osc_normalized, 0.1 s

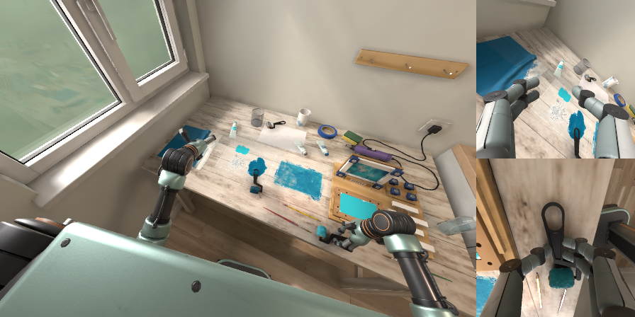R 366 -346 19, 1 15 -99, -99 15 1, 13, tips 0 -13 145, 12 17 145, -12 16 146. L 561 273 234, 87 6 -49, 31 -84 45, 50, tips 0 34 145, 12 -33 146, -12 -33 147. Base. Head 14 52. Camera 125 18 726, 60 15 -79, 24 -97 0

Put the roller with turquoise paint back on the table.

[0.000, 0.000, 0.000, 0.000, 0.000, 0.000, 1.00, 0.000, -0.085, 0.061, 0.000, 0.072, 0.044, 0.000, 0.068, 0.037, 0.000, 0.000, 0.000, 0.000, 0.000, 0.000, 0.20, 0.000, 0.000, 0.000, 0.000, 0.000, 0.000, 0.000, 0.000, 0.000, 0.000, 0.000, 0.000, 0.000, 0.000]
